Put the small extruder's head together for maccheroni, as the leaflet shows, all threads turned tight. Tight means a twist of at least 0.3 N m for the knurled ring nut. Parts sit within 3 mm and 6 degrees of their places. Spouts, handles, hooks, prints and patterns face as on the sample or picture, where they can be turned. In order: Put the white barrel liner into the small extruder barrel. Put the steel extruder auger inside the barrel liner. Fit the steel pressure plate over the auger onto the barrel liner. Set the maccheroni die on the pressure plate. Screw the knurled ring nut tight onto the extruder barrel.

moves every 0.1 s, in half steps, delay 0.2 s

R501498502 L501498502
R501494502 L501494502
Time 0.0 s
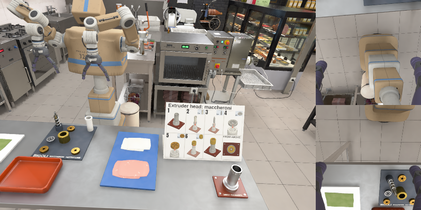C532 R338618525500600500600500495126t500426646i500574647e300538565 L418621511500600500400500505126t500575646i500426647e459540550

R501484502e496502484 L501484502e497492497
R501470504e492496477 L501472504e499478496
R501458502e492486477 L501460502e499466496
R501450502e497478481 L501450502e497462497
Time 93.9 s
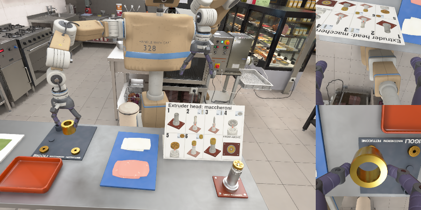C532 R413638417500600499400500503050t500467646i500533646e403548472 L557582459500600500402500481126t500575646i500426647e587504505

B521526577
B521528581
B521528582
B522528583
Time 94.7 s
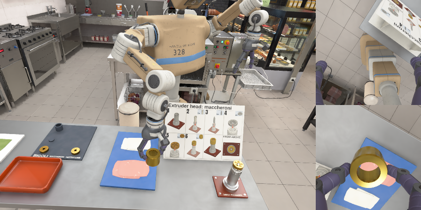C532 R513638379500600500410500457050t500467646i500533646e478548423 L621582482500600500421500438126t500575646i500426647e627504537

B518523568
B516521562
B515519556
B513516549
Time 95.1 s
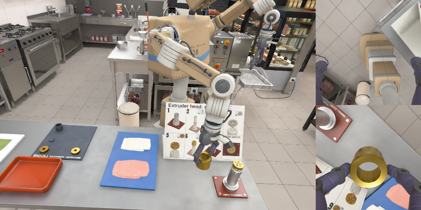C532 R561638378500600500421500439050t500467646i500533646e518548414 L645582502500600500436500423126t500575646i500426647e639504557

B511513541
B509511532
B507508523
B504505515
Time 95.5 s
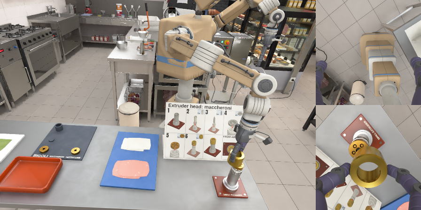C532 R592638383500600500430500428050t500467646i500533646e547548413 L658582518500600500448500415126t500575646i500426647e645504572

hold
hold
hold
hold
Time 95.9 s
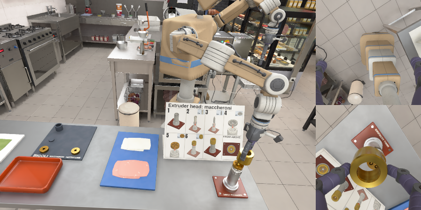C532 R600638386500600500433500426050t500467646i500533646e556548413 L661582522500600500451500413126t500575646i500426647e646504577

hold
hold
hold
hold
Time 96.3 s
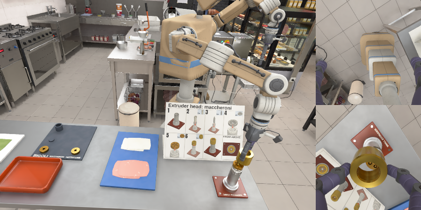C532 R600638385501600500433500426050t500467646i500533646e556548413 L661582522500600500451500413126t500575646i500426647e646504577

R495496503
R484500500500502500500
R472506496500504500500
R476520498
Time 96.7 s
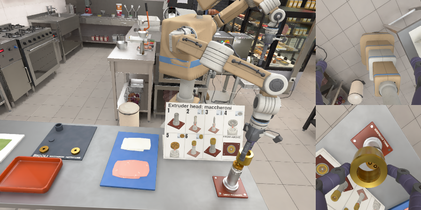C532 R600638385501600500433500426050t500467646i500533646e556548413 L661582522500600500451500413126t500575646i500426647e646504577

R487534501
R495538503
R499534504
R499524504
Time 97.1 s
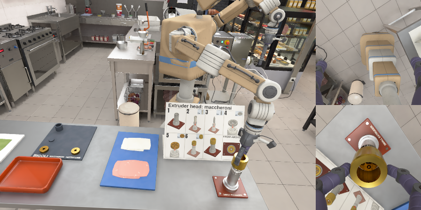C532 R596644384500600500432500427050t500467646i500533646e554551412 L661582522500600500451500413126t500575646i500426647e646504577

R498516506
hold
hold
hold
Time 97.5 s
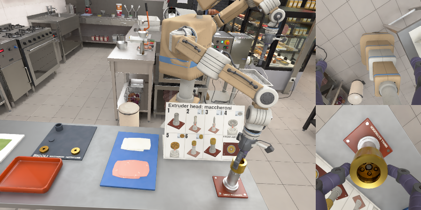C532 R596649384501600500432500427050t500467646i500533646e555555412 L661582522500600500451500413126t500575646i500426647e646504577

hold
R497506503500546500500t500520495i500470491
R497506503500590500500t500519495i500472492
R496506505500610500500t500518496i500473493
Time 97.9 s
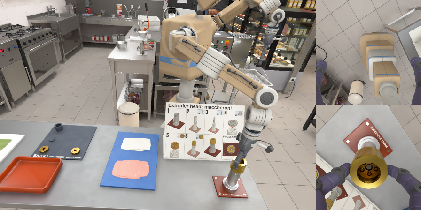C532 R596649384501600500429500429050t500467646i500533646e555555413 L661582522500600500451500413126t500575646i500426647e646504576

R496506505500614500500i500474493
R496504505502612501500t500517496
R496504505502614501500 L499498504
R496504505500612500500
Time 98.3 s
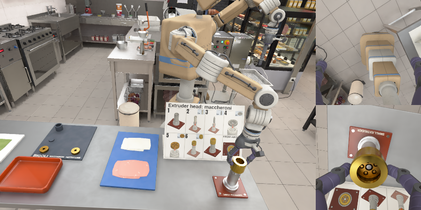C532 R596649384501600499400501501050t500467646i500533646e554558412 L661582522500600500451500413126t500575646i500426647e646504576

R495504505500612500500t500516496i500475494e506508502
R495504505500612500500
R496504505500612500500e510502503
R496502505500612500500
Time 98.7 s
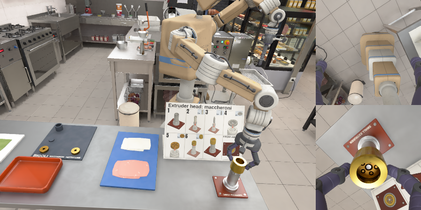C532 R596649384500600499432501573050t500467646i500533646e554560413 L661582522500600500451500413126t500575646i500426647e646504576

R496502505500614500500e507502504
R496502505501616498500
R496502505501614498500e506504500
R496502505500612500500
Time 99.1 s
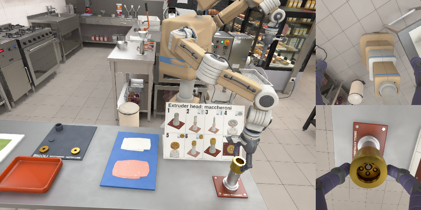C532 R596649384500600499497501600050t500467646i500533646e555560413 L661582522500600500451500413126t500575646i500426647e646504576

R496502505500612500500e510502503
R496502505500614500500
R496500505500612500500e510500503
R496500505501614498500
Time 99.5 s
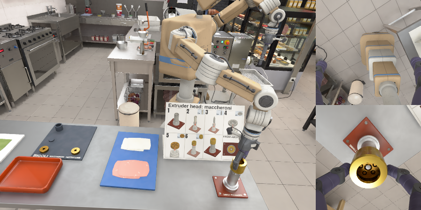C532 R596649384500600499578500563050t500467646i500533646e554560413 L661582522500600500451500413126t500575646i500426647e646504577

R496500505501614498500e506502500
R496500505502614499500
R496500505502614501500e513502506
R496500505500612500500e510498503
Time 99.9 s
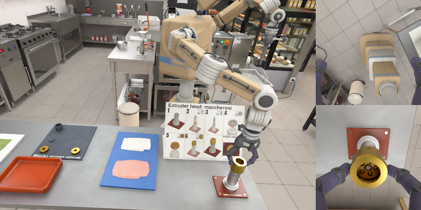C532 R596649384501600499599499485050t500467646i500533646e554560412 L661582522500600500451500413126t500575646i500426647e646504577

R496500505500612500500
R496498505501614498500e506504500
R496498505501614498500
R496498505500612500500
